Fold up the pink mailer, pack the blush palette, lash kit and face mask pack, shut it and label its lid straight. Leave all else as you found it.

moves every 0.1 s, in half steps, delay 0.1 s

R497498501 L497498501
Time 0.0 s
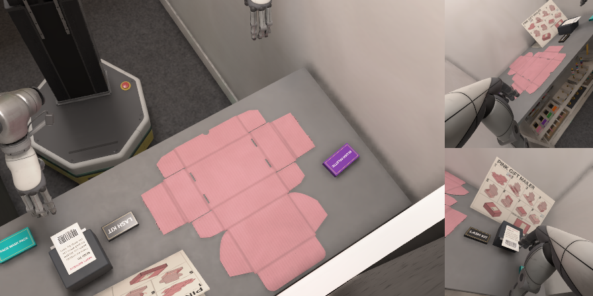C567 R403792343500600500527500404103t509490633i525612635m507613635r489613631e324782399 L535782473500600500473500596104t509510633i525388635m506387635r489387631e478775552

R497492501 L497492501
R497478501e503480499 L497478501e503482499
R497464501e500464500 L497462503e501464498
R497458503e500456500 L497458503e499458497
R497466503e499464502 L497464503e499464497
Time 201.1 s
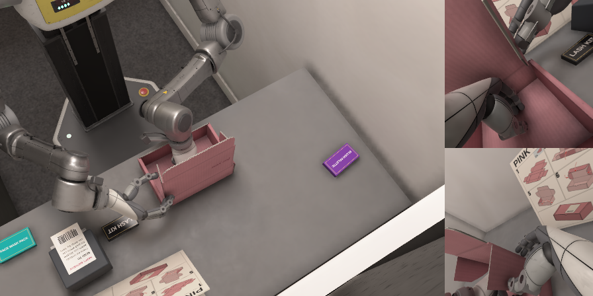C567 R474799346570530565554538425053t513516634i525585635m507586635r489587632e360799389 L488828367491598516452481586022t515469634i525430635m506431635r488430631e514786463

R476504486 Li501493502
R471502481
R466500477
R478500486
Lm500499500
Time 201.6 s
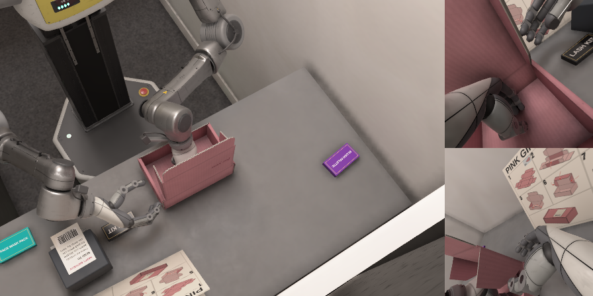C567 R466800341570530565554538425053t513516634i525585635m507586635r489586631e353797387 L488828367491598516452481586022t515469634i525430636m506431635r488430631e514786463

hold
R502498501
hold
hold
Le485512505
L499516508e454532511
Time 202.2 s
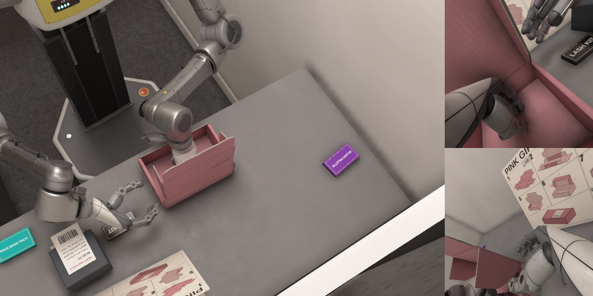C567 R466800341570529565554538425053t513516634i525585635m507586635r489586631e353797387 L488828367491598516452481586022t515469634i525430636m506431635r488430631e514786463

Le427546515
Le415546512
R499500502 Li501494501e412540509
Lm500499500e435526505
hold
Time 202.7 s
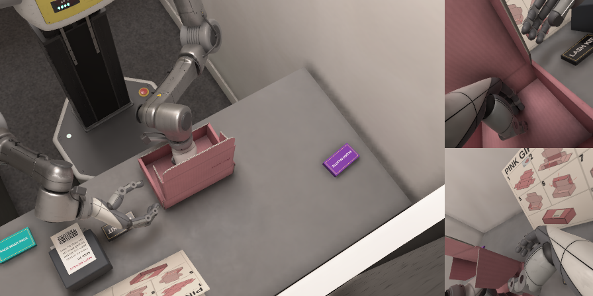C567 R466800341570529565554538425053t513516634i525585635m507586635r489586631e353797387 L488828367491598517453481586022t515469634i525430636m506431635r488430631e496796465

L501516509
Lm501499500
hold
L501514509i501495502
L498500510e513496499
L497482512t500502500i501493502m500497501r500498500e532488496
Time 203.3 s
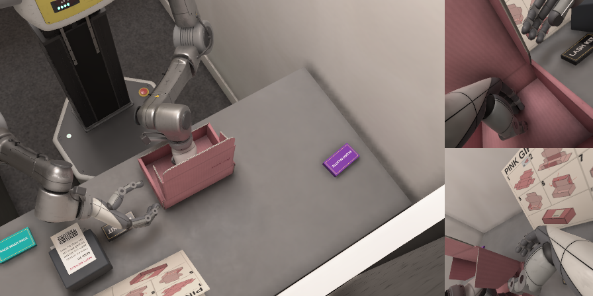C567 R465800341570529565554538425053t513516634i525585635m507586635r489586631e353797387 L487828368491598517453481586023t515469634i525429636m507430635r488430631e493797465

L496456516t499505500i501491500m499494500r500494500e549478492
L492432520t499508500i499494499m499492500r500491500e562468487
L493416527t498510500i499494499m499490500r500490500e558466485
L496406535t498511500i499494499m500490500r500489500e538474486
L501418555e523490507
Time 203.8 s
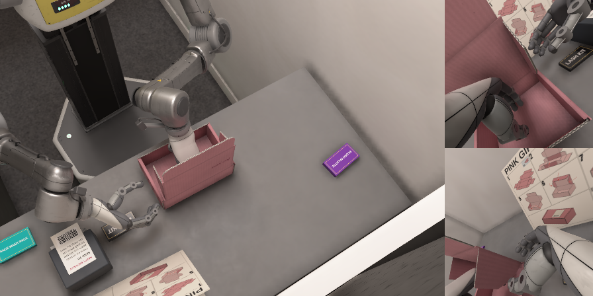C567 R466800341570529565554538425053t513516634i525585635m507586635r489586631e353797387 L486813373491598518452480586043t514478634i525418636m506420636r488420631e505791464

L509440577e518504534
L530464589500500506500e526510563
L554480588498502510500i500501500r500501500
L574488583496502514500t500503500i500497500m500497500r500497500
L582492573495502513500t499506500i500494500m500493500r500494500
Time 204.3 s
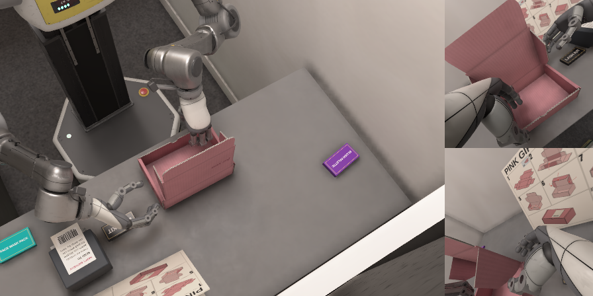C567 R466800341570529565554538425053t513516634i525585635m507586635r489586631e353797387 L494801393486598516454479586053t513484634i525415635m506414635r488414631e512792476

L587494567495502513500t499509500i500490500m500490500r500490500
L587494562495502513500t498511500i500489500m500489500r500489500
L587494560495502513500t499509500i500491500m500491500r500491500
L585496557495500511500
L556498537497500507500
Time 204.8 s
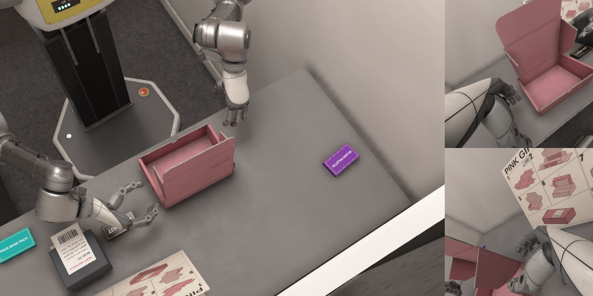C567 R466800341570529565554538425053t513516634i525585635m507586635r489586631e353797387 L517799410474596511459478588080t511497634i525401635m507400635r488400631e521789502

hold
L500498500
hold
hold
hold
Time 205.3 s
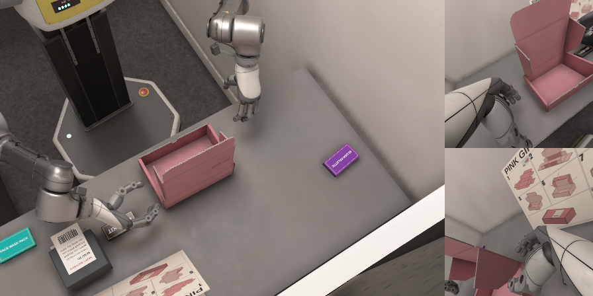C567 R466800341570529565554538425053t513516634i525585635m507586635r489586631e353797387 L522799412471595510459478589083t511498634i525400635m507399635r488399631e523787508

L498500504
L498500504
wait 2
L500498500
L511500494
L532504481499496497500
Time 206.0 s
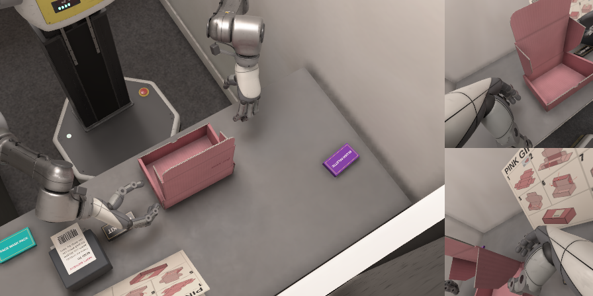C567 R466800341570530565554538425053t513516634i525585635m507586635r489586631e353797387 L522799412471595510459478589083t511498634i525400635m507399635r488399631e523787508

L556506465495494496500
L579506451494492493500e512492462
L602506443493490491500e515490450
L621508440493490491500e519486443
L634508439492488488500e522482438
